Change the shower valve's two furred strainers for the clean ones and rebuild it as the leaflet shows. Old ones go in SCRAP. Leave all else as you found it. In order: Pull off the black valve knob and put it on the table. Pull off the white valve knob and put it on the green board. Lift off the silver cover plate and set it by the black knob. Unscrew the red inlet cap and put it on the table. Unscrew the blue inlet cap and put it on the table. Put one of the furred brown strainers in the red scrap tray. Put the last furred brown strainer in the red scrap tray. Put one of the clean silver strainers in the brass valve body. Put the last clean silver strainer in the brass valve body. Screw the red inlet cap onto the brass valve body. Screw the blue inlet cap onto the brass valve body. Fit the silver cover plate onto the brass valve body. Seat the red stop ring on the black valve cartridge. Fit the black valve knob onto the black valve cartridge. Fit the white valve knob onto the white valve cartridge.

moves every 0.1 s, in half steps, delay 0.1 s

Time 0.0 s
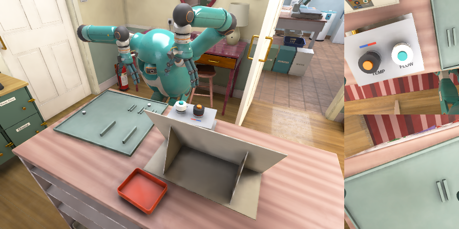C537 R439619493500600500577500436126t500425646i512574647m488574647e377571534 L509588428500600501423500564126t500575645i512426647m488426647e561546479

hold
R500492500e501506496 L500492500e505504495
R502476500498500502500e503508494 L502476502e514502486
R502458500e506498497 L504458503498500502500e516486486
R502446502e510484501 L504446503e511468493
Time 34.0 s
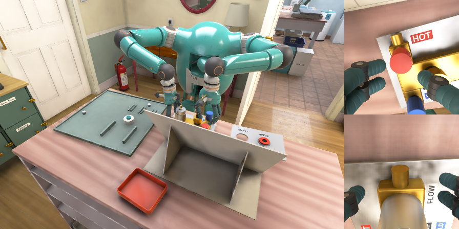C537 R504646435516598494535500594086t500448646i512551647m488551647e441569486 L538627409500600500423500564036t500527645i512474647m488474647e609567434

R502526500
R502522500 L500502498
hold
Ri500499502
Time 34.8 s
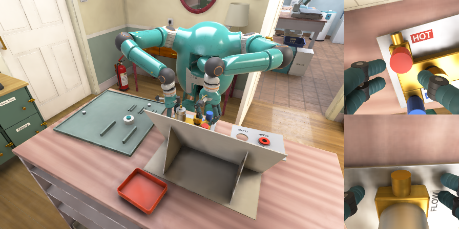C537 R504648434516599495535499594086t500448645i512552645m488551647e442570485 L538627409500600500423500564036t500527645i512474647m488474647e608567434

L500496498
Ri500498503
hold
hold
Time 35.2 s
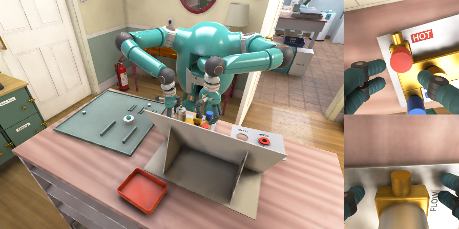C537 R504648434516599496535498594086t500448645i512552646m488551647e442570485 L538627409500600500423500564036t500527645i512474647m488474647e609567434

L499514496
L497530496
L496538497
L496536497
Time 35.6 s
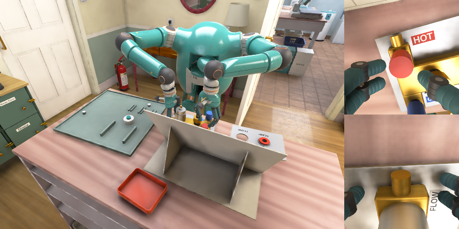C537 R504648434516599496535498594086t500448645i512551647m488551647e442570485 L538631409500600500423500564036t500527645i512474647m488474647e608569434

L498530498
L500522498t500497500i500504500m500504500
Lt500489500i500512500m500512500
Lt500489500
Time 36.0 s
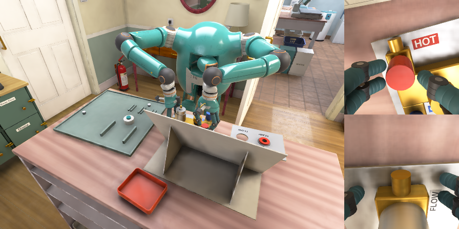C537 R504648434516599496535498594086t500448645i512551647m488551647e442570485 L537637409500600500423500564034t500526645i512476647m488475647e608572434

L498500498t500497499i500503499m500503499
Rt500499501i500499501 Lt500493497i500506497m500505497
Lt500488494i500509495m500509495
Rt500500501 L500500498500492500500t500491496i500508497m500507497
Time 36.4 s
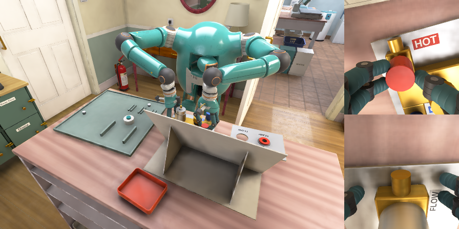C537 R504648434516599496535498594086t500448646i512551647m488551647e442570485 L537637409500600500423500564025t500522645i512479647m488479646e608572434

L498500498500458500500t500489497i500510498m500509498
L498498498500418500500i500510498e498490502
Rt500499500 L499498496500394500500t500488496i500510497m500510497
L499500496500386502500t500490497m500509498
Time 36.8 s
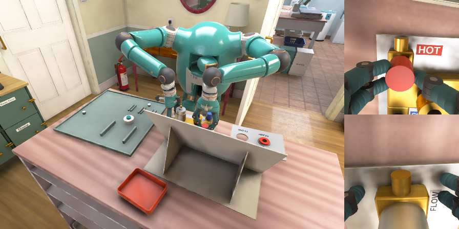C537 R504648434516599496535498594086t500448646i512552646m488551647e442569485 L537637409500600500401500516024t500521645i512480647m488480647e607571434

Rt500499499 L501500496500388502500m500509497
Ri500498502 L501500496500400500500t500489496
L501500496502440500500t500489496i500509497
L501500496500478500500
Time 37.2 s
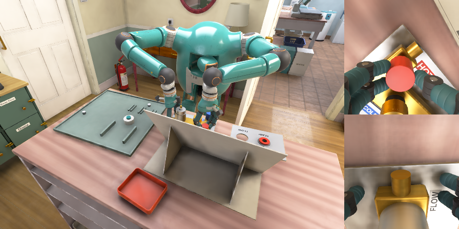C537 R504648434516599496535498594086t500448645i512551646m488551647e442569485 L537637409500600500412500453024t500521645i512480647m488480646e607570434

L501500496500496500500
Li500510497
L500500498t500491497i500508498m500507498
L502500500497500504500t500497499i500503499m500502499
L506502501495500505500t500501500i500499500m500499500
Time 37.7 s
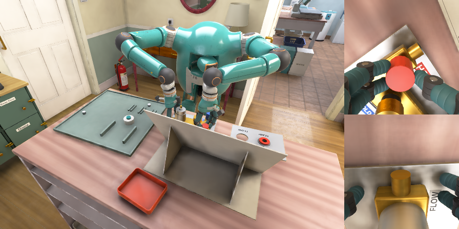C537 R504648434516599496535498594087t500447645i512551646m488551647e442570485 L537637409500600500414500449024t500521645i512480647m488480646e607570434

L521504497494500511500t500502500i500498500m500498500
L536506491492500517500t500502500i500496500m500497500
Rt500500501 L543508494489500519500i500497500m500497500
L540508503490500517500e575496514
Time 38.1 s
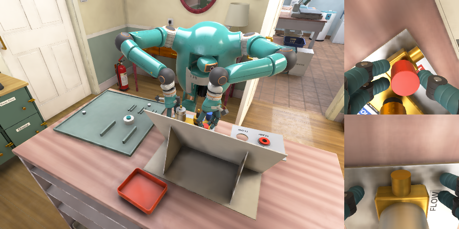C537 R504648434517599496535498594086t500448645i512551646m488551647e442570485 L541637407489599494415488449034t500529646i512477647m488478646e621571435

L534508517490500517500t500494498
L527508528490502517500t500491498
L515506540494504511500t500490497
Rt500499500 L498502548t500493498
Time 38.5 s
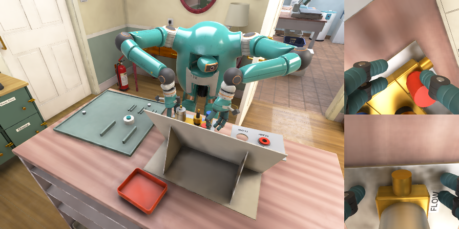C537 R504648434516599496535498594086t500448646i512552647m488551647e442569485 L549638410478596485418473450032t500525645i512476647m488476646e634570438

L474502547
L459502535t500501501i500499500
Ri500497501 L455502504502500500500t500503501
Rt500501499 L459500472t500504501
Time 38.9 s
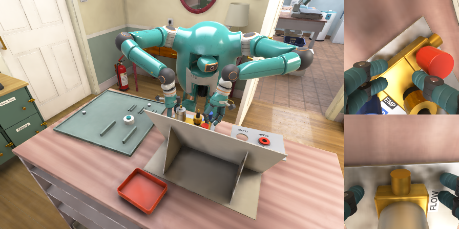C537 R505648434517599496535498594087t500447646i512552647m488551647e442569485 L544638418476596485417472451027t500521644i512476647m488476646e631571437

L478500455t500504501
L501500448t500506502
L520500452
L532502468
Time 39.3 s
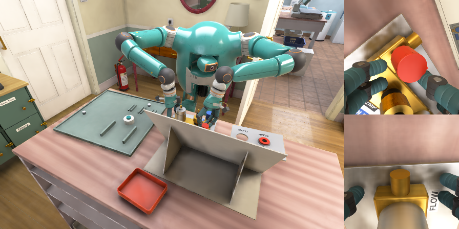C537 R505648435517598496535498594086t500448645i512551646m488551647e442570485 L538638412476596486417472452035t500528646i512475647m488476646e625572435

Ri500497502 L536502487
L536502499t500495499
Rt500500501 L532502514t500493498
L527502528t500491498
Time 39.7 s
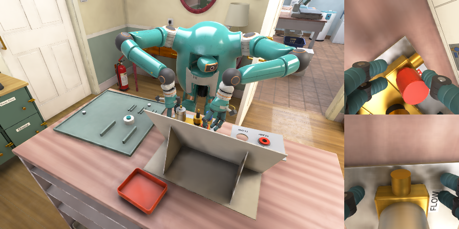C537 R505648434517599496535498594086t500448645i512552646m488551647e442569485 L545637407476596485418472451040t500532647i512475647m488476646e631572437

Ri500496503 L515502540t500489498e521488507
Rt500499501 L498502548t500491498
L473504551
Ri500496502 L459500535
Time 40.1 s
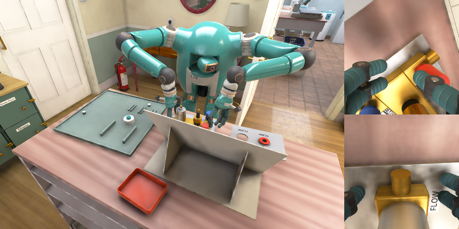C537 R505648434516599496535498594086t500448646i512551647m488551647e442570485 L548638414476596486418472450028t500521644i512475647m488476646e635570438

L455502504t500503501
L459502472t500505501
L478502455
Rt500500499 L501500448t500506501
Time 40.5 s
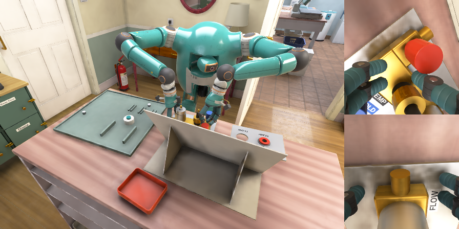C537 R505648435517599496535498594086t500448646i512551647m488551647e442570485 L539638416476596486417472451028t500521644i512475647m488476646e626571436

L522500455t500504501
L532502470
L536502487t500497500
Ri500496501 L536502499t500495499
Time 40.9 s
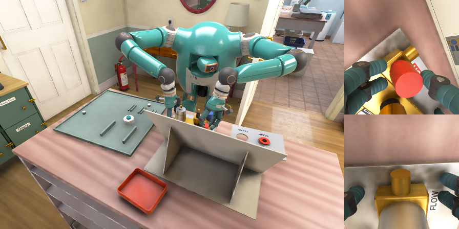C537 R505648434517599496535498594086t500448645i512551647m488551647e442570485 L541637408476596486417472451038t500530646i512475647m488476646e627572436

L535502513t500493499
L529502526t500491498
L515502540t500489498
Rt500499501 L498502548t500490498
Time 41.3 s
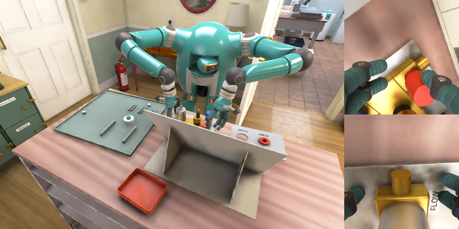C537 R505648434516599496535498594086t500448645i512552646m488551647e442570485 L548637408476596485418472450038t500531647i512475647m488476646e633571438

L473504553t500495499
L459504537e469494490
Ri500496502e498500502 L455504504t500502500
L460500470t500504501
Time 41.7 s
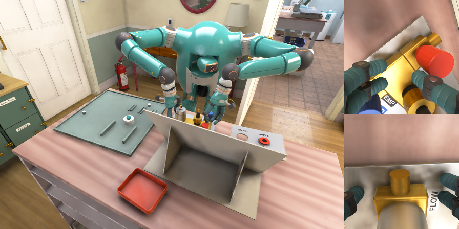C537 R505648435517599496535498594087t500447646i512551646m488551647e442570485 L544637418476596486417472451027t500520644i512475647m488476646e631570437

L480500455t500505501
L501500448t500506502
L522502455t500504501
L526502469503498496500
